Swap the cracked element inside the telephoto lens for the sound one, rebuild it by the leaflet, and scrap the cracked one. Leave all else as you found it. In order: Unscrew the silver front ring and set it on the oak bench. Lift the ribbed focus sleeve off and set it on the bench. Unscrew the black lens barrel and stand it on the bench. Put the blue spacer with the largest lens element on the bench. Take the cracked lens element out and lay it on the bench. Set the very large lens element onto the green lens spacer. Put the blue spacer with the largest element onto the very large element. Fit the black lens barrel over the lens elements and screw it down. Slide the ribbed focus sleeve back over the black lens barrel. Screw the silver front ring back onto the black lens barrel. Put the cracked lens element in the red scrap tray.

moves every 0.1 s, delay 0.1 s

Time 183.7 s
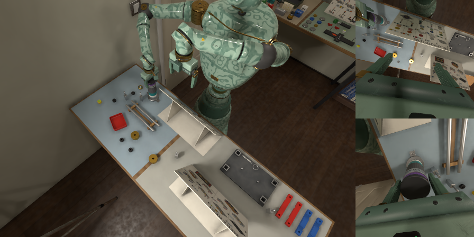C561 R456755452499600500431500427069e452671519 L504665388500600500575500434110e575623380

R500499500500493499500
R500499500500481499500
R500499500499467500500
R500500500499455500500
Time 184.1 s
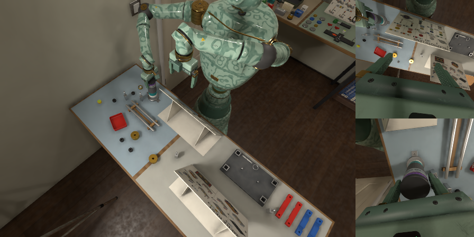C561 R455755452501600500447500415069e452671519 L504665388500600500575500434110e575623380

R500500500499448500500
R500500500499446500500
R501499500499445500500
R501499501499445500500e500499500
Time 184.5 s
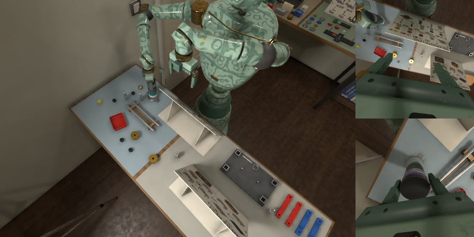C561 R455755452501600500521500402069e452673520 L504665388500600500575500434110e575623380

R500499501499445500500
R500500500499445501500
R500500500500445500500
R500499500500446500500
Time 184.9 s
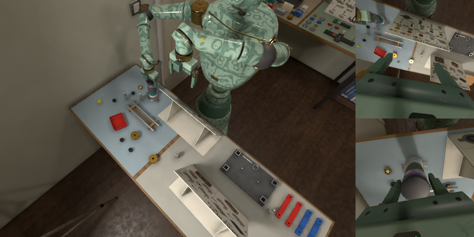C561 R456755452500600500586500449069e452673520 L504665388500600500575500434110e575623380

R501500500499446500500
R501500500499445500500
R500499500499445500500
R500500501499445500500
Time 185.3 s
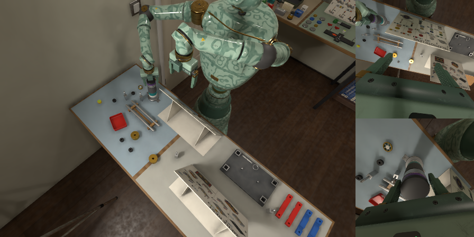C561 R456754451500600500596500528069e453675520 L504665388500600500575500434110e575623380

R500500501499445500500e500499500
R501499500499445500500
R500499499499445500500
R500500500499445500500
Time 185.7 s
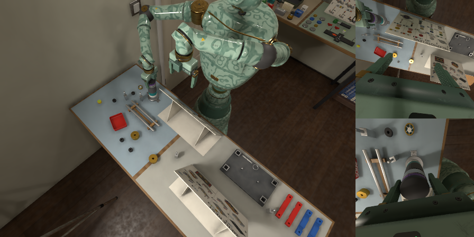C561 R456755452500600500545500589069e453675521 L504665388500600500575500434110e575623380

R500500501499446500500
R501499501499446500500
R501499500499445500500
R500500500499445500500
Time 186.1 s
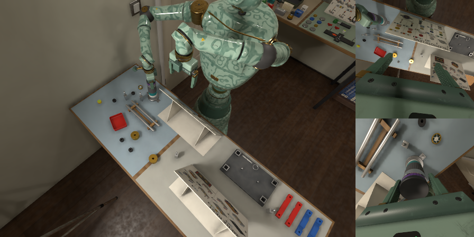C561 R456755452501600500466500594069e453676521 L504665388500600500575500434110e575623380

R500500500499445500500e500500499
R500499500499445500500
R501499500499445500500
R501500500499445500500
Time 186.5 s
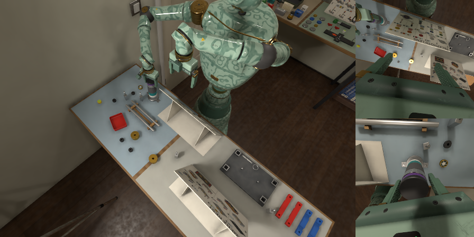C561 R455754452501600500408500539069e453677521 L504665388500600500575500434110e575623380

R500500500499451500500
R500499501499461500500
R500499501500474500500
hold
